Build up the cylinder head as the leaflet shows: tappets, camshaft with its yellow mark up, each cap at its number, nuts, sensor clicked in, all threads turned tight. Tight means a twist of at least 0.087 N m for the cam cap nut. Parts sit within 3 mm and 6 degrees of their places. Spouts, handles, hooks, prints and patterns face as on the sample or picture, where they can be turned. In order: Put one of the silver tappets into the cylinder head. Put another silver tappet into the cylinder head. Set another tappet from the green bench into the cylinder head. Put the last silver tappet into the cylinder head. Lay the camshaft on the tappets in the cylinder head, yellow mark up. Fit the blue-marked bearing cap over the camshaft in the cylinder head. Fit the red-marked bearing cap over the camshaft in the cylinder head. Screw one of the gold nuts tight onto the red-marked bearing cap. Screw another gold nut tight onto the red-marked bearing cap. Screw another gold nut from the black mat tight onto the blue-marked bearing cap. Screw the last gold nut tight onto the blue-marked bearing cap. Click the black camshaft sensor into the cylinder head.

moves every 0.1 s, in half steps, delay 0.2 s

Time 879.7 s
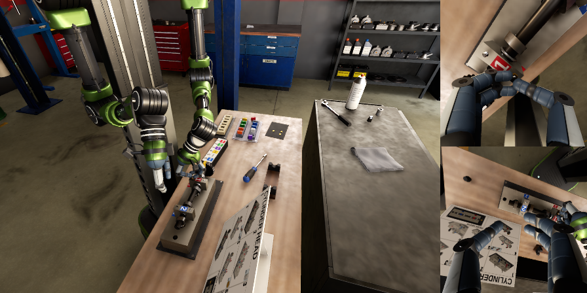C538 R454622364500600500488500599035t500473646i512525647m488525647e392598434 L466669415500600500405500468000t500508629i512490632m488499627e476598505

Lt500491495i500511494
hold
Lt500490493i500513493m500503498
Lt500487490i500515491m500505497
L499500503500502500500t500485489i500517490m500506496
Lt500483487i500518488m500507495
L501500502500504500500t500482485i500520487m500508494
L501500502500504500500t500485488i500517489m500506496
L501500502500506500500t500488492i500515491m500503498
Lt500487491
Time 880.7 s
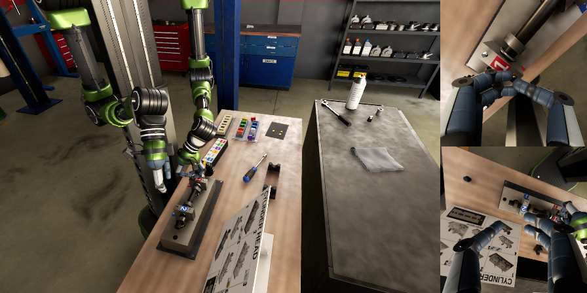C538 R454622364500600500488500599035t500473646i512525647m488525647e392598434 L466670415500600500405500469000t500507629i512490632m488500627e476598505

Lt500485489i500517489m500505496
Lt500484487i500518488m500506495
Lt500482485i500520487m500508494
Lt500482486
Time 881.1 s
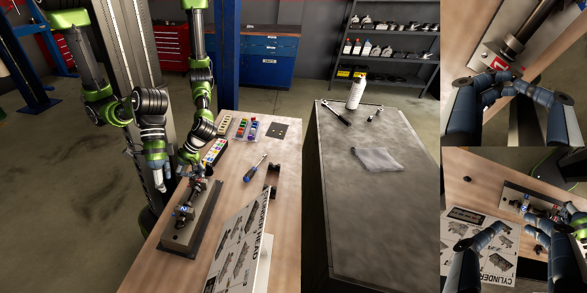C538 R454622364500600500488500599035t500473646i512525647m488525647e392598434 L466670415500600500404500471000t500507629i512490632m488501627e476598504

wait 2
L501500502500514500500
L501500502500528500500
L503500501500538500500
L503500503500542500500
L503500503500544500500
